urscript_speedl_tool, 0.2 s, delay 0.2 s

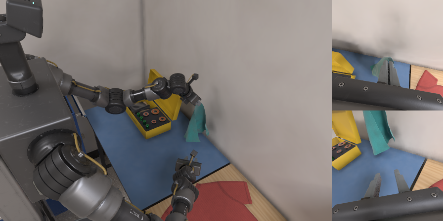R 151 948 743, 25 50 83, 96 -5 -26, 35. L 184 762 959, 55 76 33, 51 0 -86, 1. Base. Camera 1072, 2 65 76, 100 -3 0

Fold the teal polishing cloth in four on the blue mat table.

speedl(in_tool([0.002, 0.002, -0.001, 0.00, 0.00, 0.00]), a=5) # right
rq_move(174) # right
speedl(in_tool([0.041, 0.001, -0.056, 0.00, 0.00, 0.00]), a=5) # left
rq_move(255) # left
set_base([0.000, 0.000, 0.00])
